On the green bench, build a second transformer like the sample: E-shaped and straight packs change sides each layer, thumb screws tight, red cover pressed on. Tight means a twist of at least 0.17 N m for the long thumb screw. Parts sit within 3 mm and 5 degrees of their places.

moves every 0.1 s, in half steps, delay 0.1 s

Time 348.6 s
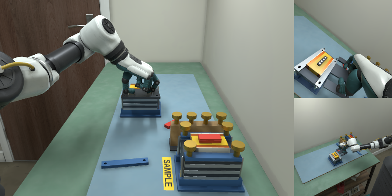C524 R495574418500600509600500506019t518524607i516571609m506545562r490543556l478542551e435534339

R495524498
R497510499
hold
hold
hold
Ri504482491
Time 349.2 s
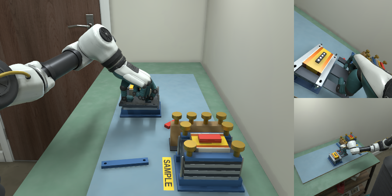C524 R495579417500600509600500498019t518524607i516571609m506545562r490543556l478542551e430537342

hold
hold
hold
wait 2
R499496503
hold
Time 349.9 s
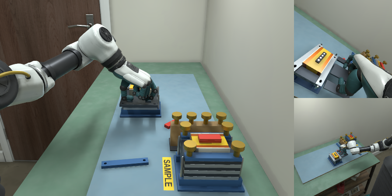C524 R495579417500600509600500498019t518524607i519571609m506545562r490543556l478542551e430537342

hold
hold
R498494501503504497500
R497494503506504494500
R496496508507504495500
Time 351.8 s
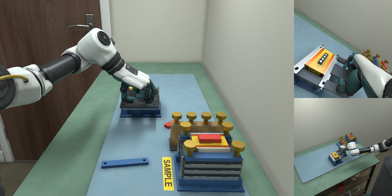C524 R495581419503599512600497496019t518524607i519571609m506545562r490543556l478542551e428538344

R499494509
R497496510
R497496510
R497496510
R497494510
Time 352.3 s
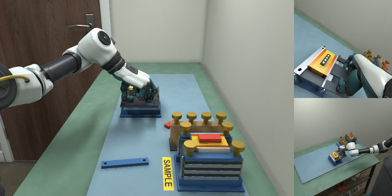C524 R495581421503599512600497497019t518524607i519571609m506545562r490543556l478542551e427539346

R498494511
R498494511
R498494511
R498496511
R498496511
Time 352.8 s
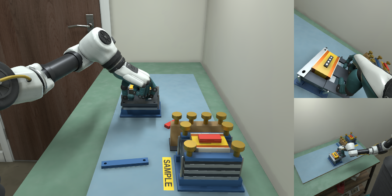C524 R495581424503599512600497497019t518524607i519571609m506545562r490543556l478542551e426540349

R498494511
R498494511
R498494511
R500494511
R498494511
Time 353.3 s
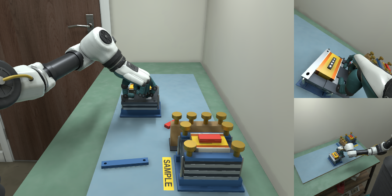C524 R495581427503599512600497497019t518524607i519571609m506545562r490543556l478542551e426540352

R498494511
R498494511
R500494511
R498496507
R497498503
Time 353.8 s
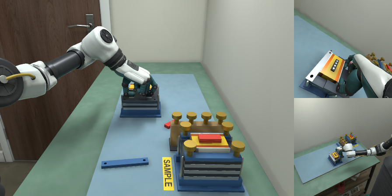C524 R495581429503599512600497497019t518524607i519571609m506545562r490543556l478542551e425541356

R496500501
R498502501t502518492
R498504501
R498494501
hold
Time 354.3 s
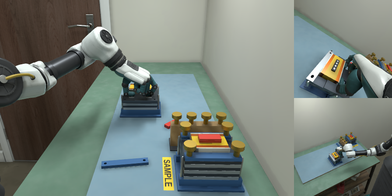C524 R495581430503599512600497497019t518524607i519571609m506545562r490543556l478542551e425541356

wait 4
R497496499t501512496i501488495
Rt500503499i500497499
Rt500498500i500502500
Rt500497500i500503500
hold
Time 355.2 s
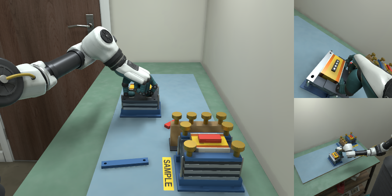C524 R495581430503599512600497497020t519523607i519572609m506545562r490543556l478542551e425541356

Rt499498500i499502500m500499504r500499502l500499501
R498496501i499500499m500499506r500500504l501498505
R498488501t498499500i498500499r500499504l501497505
R498482494m500500506r500497504l501499504
R497486474499500503500m500500505r500498505
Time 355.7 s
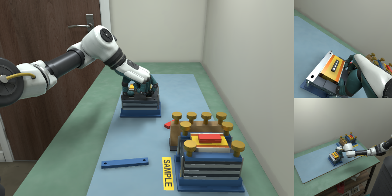C524 R495580430503599512600497497023t517520607i517574608m506544568r490542560l478540555e425541356

R497494452m500499505l500500502
R499498443498498505500r500500504
R498502448l500500502
R497510467m500500501
R496518484r500500501l501500502
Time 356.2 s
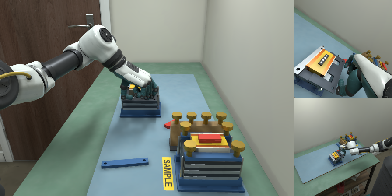C524 R495580419501599511600500497023t516520607i516574608m506543574r490540565l478540558e429538345

R497522497
R499520503
R498512513
R499502526
R500498534
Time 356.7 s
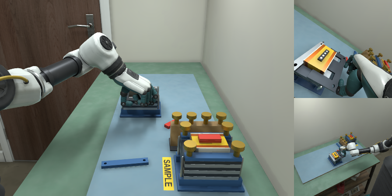C524 R495584419500599511600500498024t516520607i516574608m506543574r490540566l479540559e428539344

R500498534i500499500
R499496526t500501499
R497496516t501501499
R499498509
R499498509
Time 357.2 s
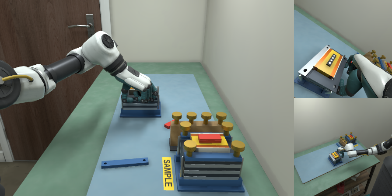C524 R495584425500599511600500497023t516521606i516573608m506543574r490540566l479540559e426540351

R498496507
hold
Ri500500499
hold
Rt500499500
hold
Rt501499501
R497492492
R498484484
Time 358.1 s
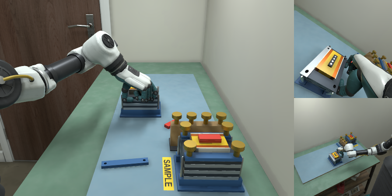C524 R495584426500599511600500497023t516520606i517573607m506543574r490540566l479540559e426540353

R498484482498500501500i500500501
Rt499501500
hold
hold
hold
R500482500t500499500i500501500
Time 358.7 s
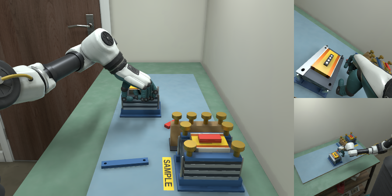C524 R495583423500599510600500498023t516520607i517573608m506543574r490540566l479540559e427540350

R500466500
R500452500
R497450499
R496464501
hold
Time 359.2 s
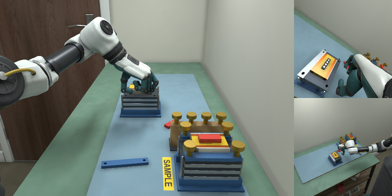C524 R495574423500599510600500497024t516520607i516574608m506543574r490540566l479540559e430538348

hold
hold
B501500499
B505501494
B514503483
R499498503 B524506471
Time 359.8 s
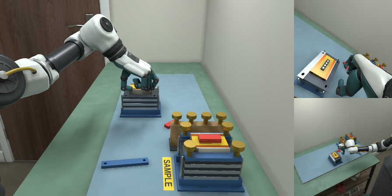C524 R496573422500599510600500496024t516520607i516574608m506543574r490540566l479540559e430538349

B533507461
B539508453
B544509447
B546509445
B545509446
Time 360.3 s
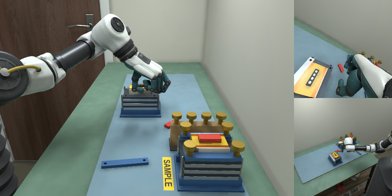C524 R505573418502599510598500482024t516520607i516574608m506543574r490540566l479540559e430538355

B541508450
B535507457
B528506466
B519504477
R495494498 B509502489
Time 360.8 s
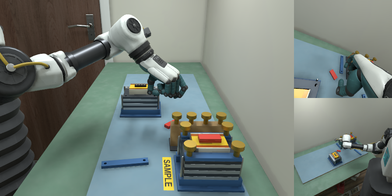C524 R516574411503600509594500465024t516520607i516574608m506543574r490540566l479540559e431537360

hold
hold
hold
hold
hold
